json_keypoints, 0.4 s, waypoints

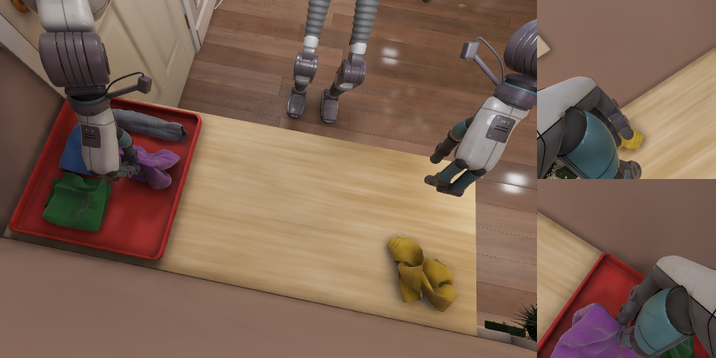R 793 -499 121, -12 1 -99, 99 -7 -12, 0, tips 21 48 153, 32 65 155, 8 63 156. L 729 159 193, 8 -8 -99, -99 14 -9, 32, tips 21 -32 153, 30 -84 154, 6 -84 155. Base. Camera 980 -177 765, -29 -1 -96, -14 99 3
{"right": {"points": [807.5, -500.7, 240.6, 783.5, -498.5, 122.7, 803.3, -499.9, 120.3], "thumb": [21.4, 47.9, 153.4], "index": [31.6, 65.0, 154.6], "middle": [7.9, 62.9, 155.8]}, "left": {"points": [719.0, 168.1, 312.4, 703.7, 162.7, 190.8, 754.4, 155.4, 195.6], "thumb": [21.1, -32.0, 153.2], "index": [29.7, -84.0, 154.5], "middle": [5.8, -83.7, 154.9]}, "base": [0.0, 0.0, 0.000]}

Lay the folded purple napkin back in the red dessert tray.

{"right": {"points": [909.2, -506.3, 189.8, 890.1, -505.0, 70.9, 910.0, -506.4, 69.4], "thumb": [25.8, 83.1, 137.1], "index": [28.9, 42.7, 143.8], "middle": [7.4, 48.2, 147.4]}, "left": {"points": [719.2, 168.4, 312.3, 703.7, 162.9, 190.6, 754.8, 155.5, 195.5], "thumb": [21.3, -32.6, 153.2], "index": [29.7, -84.1, 154.4]}}
